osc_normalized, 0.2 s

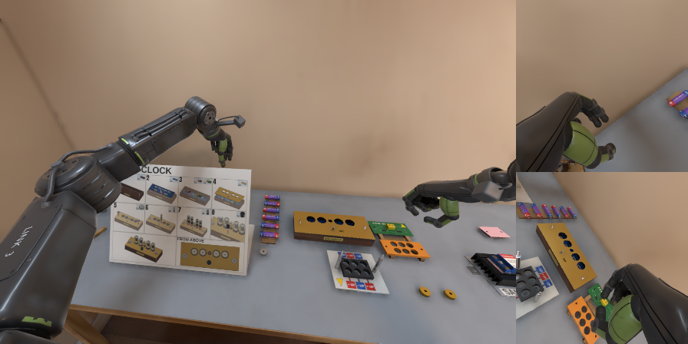R 538 -319 975, -1 0 -100, 84 55 -1, 4, tips 17 33 106, 18 61 108, 7 44 74, -10 40 66, -22 39 59. L 677 260 1012, -1 0 -100, -100 -5 1, 34, tips 15 -22 124, 24 -71 125, 6 -71 125, -10 -41 66, -21 -39 59. Base. Camera 112 14 1328, 84 18 -52, 21 -98 0

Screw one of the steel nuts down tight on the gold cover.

[-0.001, 0.003, 0.001, -0.003, 0.001, 0.000, 0.91, 0.000, 0.000, 0.000, 0.000, 0.000, 0.000, 0.000, 0.000, 0.000, 0.000, 0.000, 0.000, 0.000, 0.000, 0.000, 0.001, 0.002, -0.001, 0.000, 0.000, 0.000, 0.30, 0.000, 0.000, 0.000, 0.000, 0.000, 0.000, 0.000, 0.000, 0.000, 0.000, 0.000, 0.000, 0.000, 0.000, 0.000, 0.041, 0.335, 0.124]
